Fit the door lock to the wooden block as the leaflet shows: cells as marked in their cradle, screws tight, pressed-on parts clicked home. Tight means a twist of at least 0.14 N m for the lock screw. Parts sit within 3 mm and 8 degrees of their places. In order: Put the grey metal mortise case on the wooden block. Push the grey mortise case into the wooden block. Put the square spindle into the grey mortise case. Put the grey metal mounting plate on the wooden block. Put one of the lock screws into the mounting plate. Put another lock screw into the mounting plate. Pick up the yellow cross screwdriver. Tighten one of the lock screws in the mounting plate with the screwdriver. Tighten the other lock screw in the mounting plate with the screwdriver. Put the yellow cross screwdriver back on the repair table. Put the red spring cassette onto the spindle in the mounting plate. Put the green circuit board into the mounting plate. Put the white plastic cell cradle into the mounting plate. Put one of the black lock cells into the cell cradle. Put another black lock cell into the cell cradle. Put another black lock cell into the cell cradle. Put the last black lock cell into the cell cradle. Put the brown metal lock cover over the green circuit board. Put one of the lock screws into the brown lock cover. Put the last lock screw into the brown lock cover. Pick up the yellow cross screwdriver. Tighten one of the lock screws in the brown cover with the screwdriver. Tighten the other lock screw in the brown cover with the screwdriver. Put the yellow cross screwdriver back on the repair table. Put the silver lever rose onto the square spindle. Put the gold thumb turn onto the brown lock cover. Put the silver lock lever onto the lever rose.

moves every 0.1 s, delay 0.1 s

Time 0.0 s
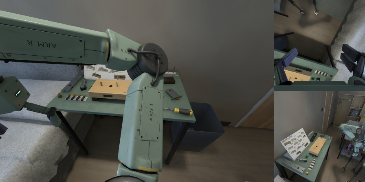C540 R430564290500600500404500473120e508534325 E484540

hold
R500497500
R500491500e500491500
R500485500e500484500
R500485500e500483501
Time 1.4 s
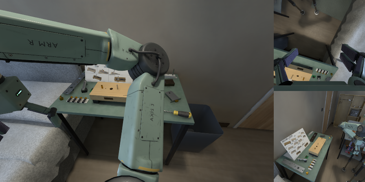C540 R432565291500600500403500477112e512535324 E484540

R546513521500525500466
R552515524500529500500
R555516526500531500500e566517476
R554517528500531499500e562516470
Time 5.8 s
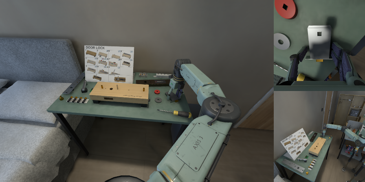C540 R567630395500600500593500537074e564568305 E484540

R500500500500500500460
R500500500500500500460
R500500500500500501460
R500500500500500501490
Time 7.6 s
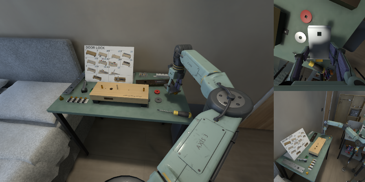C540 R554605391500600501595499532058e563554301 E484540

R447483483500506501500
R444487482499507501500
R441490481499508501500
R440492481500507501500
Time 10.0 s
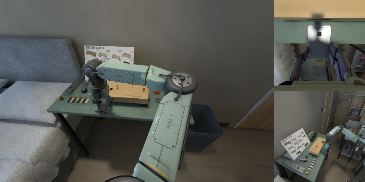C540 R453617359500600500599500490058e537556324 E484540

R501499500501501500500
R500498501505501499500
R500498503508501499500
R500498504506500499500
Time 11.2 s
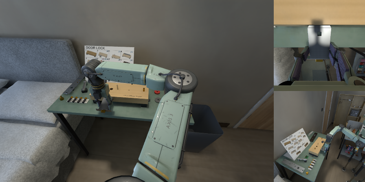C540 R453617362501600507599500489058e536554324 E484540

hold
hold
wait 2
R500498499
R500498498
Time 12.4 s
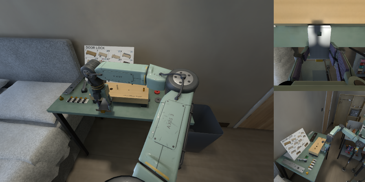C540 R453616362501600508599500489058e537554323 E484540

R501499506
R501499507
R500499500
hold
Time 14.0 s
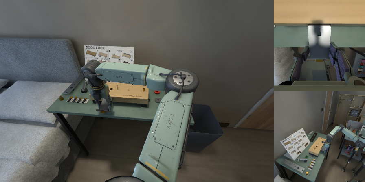C540 R453617361501600508599500489058e537554323 E484540

R500499501
R500499503
R500499505
R501499505
R500499500
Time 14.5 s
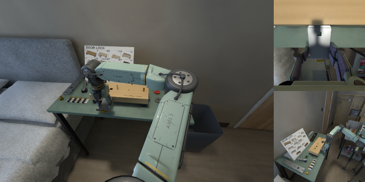C539 R453617362501600507599500489058e536554324 E484540

hold
hold
hold
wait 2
R500497499
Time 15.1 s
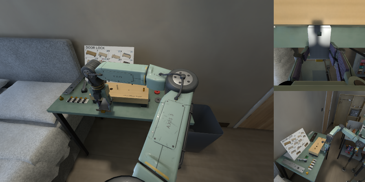C540 R453617362501600508599500489058e537554323 E484540

R500496498
R500497498
hold
hold
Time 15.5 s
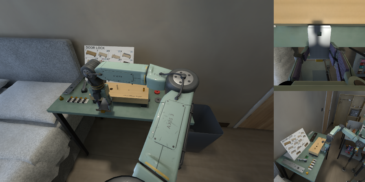C540 R453616362501600508599500489058e537553323 E484540

hold
R500499502
R500499504
R501499505
R501499507
R500499500
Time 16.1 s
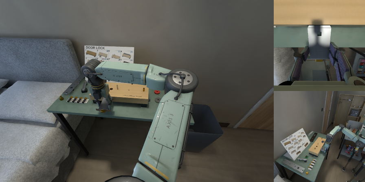C539 R453616363501600507599500489058e536554324 E484540

hold
hold
hold
hold
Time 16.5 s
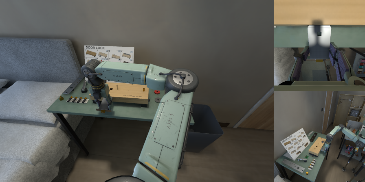C540 R453616362501600508599500489058e536554323 E484540

hold
R500500499
R500501498
R500501498
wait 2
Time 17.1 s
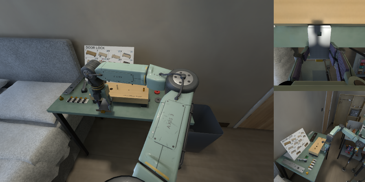C540 R453617362501600508599500489058e537554323 E484540

hold
R500499502
R500499504
R501499505
R501499506
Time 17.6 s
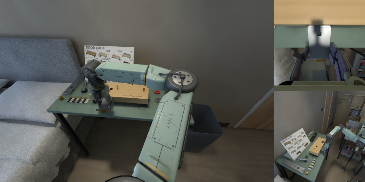C540 R453617362501600507599500489058e536554324 E484540

R500499500
hold
hold
hold
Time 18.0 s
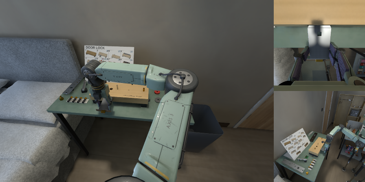C540 R453617362501600508599500489058e536554324 E484540

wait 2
R500497499
R500495498
hold
R500498499
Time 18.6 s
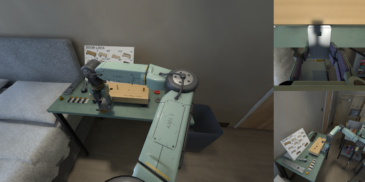C540 R453616362501600508599500489058e537553323 E484540

hold
hold
R500498501
R500498503
R501499505
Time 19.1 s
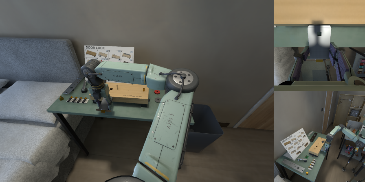C540 R453616362501600508599500489058e536553323 E484540

R501499506
R500499500
hold
hold
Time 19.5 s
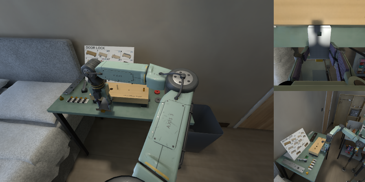C540 R453616362501600508599500489058e536553323 E484540

hold
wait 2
R500501499
R500503498
R500502498
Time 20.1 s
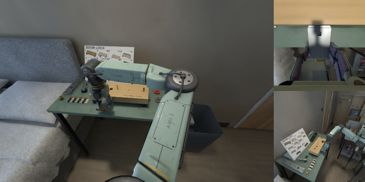C540 R453617362501600508599500489058e537554323 E484540

R500500499
hold
hold
R500499501
R500499503
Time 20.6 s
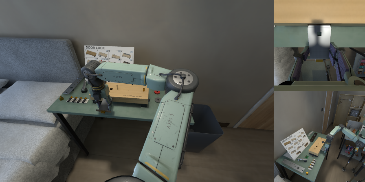C540 R453617362501600508599500489058e537554323 E484540

R501499504
R501499505
R501499507
R500499500
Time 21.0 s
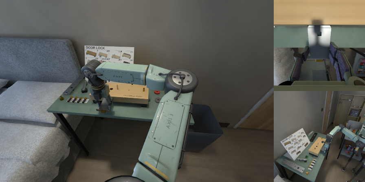C539 R453617363501600507599500489058e536554324 E484540

hold
hold
hold
hold
hold
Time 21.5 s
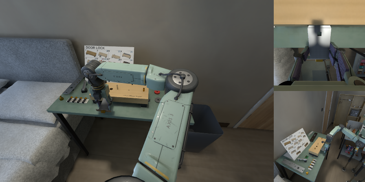C540 R453617362501600508599500489058e536554323 E484540

R500496499
R500494498
R500495498
hold
hold
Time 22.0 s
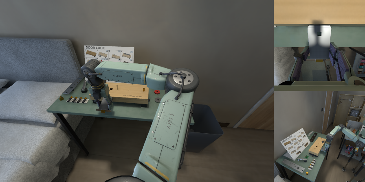C540 R453616362501600508599500489058e537553323 E484540

hold
R500499502
R501499504
R501499506
R501499507
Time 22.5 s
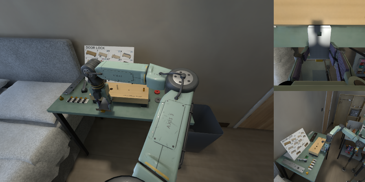C539 R453616362501600507599500489058e536553324 E484540

R500499500
hold
hold
hold
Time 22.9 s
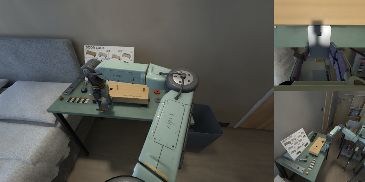C540 R453616362501600508599500489058e536553323 E484540

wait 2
R500502499
R500504498
R500503498
hold
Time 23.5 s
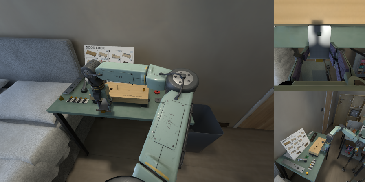C540 R453617362501600508599500489058e537554323 E484540

hold
hold
R500499502
R500499504
R501499505
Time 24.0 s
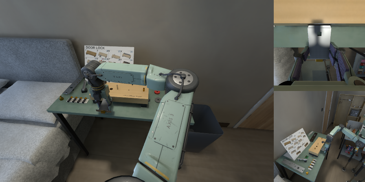C540 R453618362501600508599500489058e536554323 E484540

R501499506
R500499500
hold
hold
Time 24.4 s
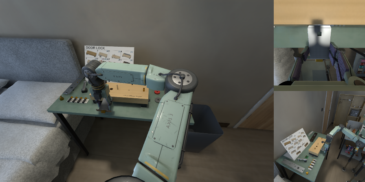C540 R453618362501600508599500489058e536554323 E484540

hold
hold
hold
R500497498496501501500
R500496496493501501500
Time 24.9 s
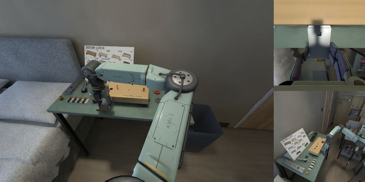C540 R453617362500600504599500488058e536554324 E484540

R499497496494500500500
R499498498
R500498499500500500500
hold
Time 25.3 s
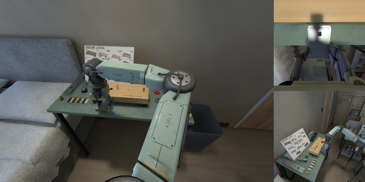C540 R453617361500600500599500488058e536555324 E484540

hold
R500499501
R500499502
R500499504
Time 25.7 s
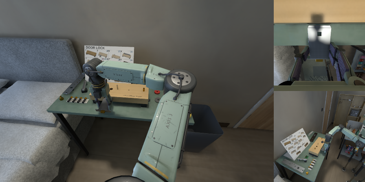C540 R453617362500600500599500488058e536555324 E484540

R501499505
R501499506
R501498506
R501498505
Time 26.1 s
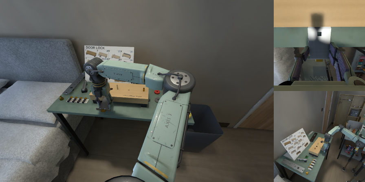C540 R453617364500600500599500488058e535555325 E484540

R501499505501500500500
R501499506
R501499506
R501499506
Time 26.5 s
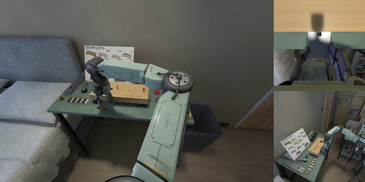C540 R454617367500600501599500489058e534555325 E484540

R501499505
R501498505
R501498506
R501499506
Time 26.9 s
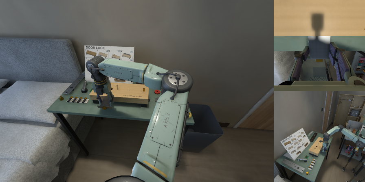C540 R454617369500600501599500489058e534556325 E484540

R501499505
R501499505
R501498506
R501498506
